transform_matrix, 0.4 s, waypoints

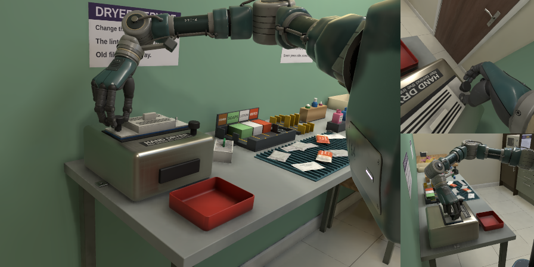R 541 -321 157, -3 -1 -100, 25 97 -2, 37, tips 15 21 125, 24 73 125, 6 73 125, -10 40 66, -21 39 60. Base. Camera 221 382 372, 17 -94 -30, -98 -20 8
matrix: -0.968 0.250 -0.030 0.541 0.250 0.968 -0.012 -0.321 0.026 -0.019 -0.999 0.157; gripper: 0.037; thumb: 0.015 0.021 0.125; index: 0.024 0.073 0.125; middle: 0.006 0.073 0.125; ring: -0.010 0.040 0.066; little: -0.021 0.039 0.060
base: 0.000 0.000 0.000

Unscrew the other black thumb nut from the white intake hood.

matrix: -0.783 0.622 -0.018 0.541 0.622 0.783 -0.005 -0.319 0.011 -0.015 -1.000 0.157; middle: 0.006 0.072 0.125
